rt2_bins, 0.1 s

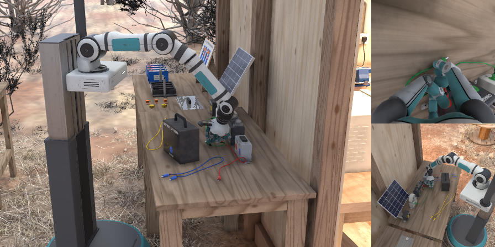R 628 47 29, -33 35 -87, 54 83 13, 31, tips 0 32 90, 13 -5 150, 5 10 149, -16 22 108, 18 6 106. Base. Camera 849 -2126 897, -15 93 -33, 99 16 -1

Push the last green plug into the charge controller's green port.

0 126 127 134 121 127 102 212 128 128 128 128 128 128 128 128 128 128 128 128 128 128 128 128 128 128
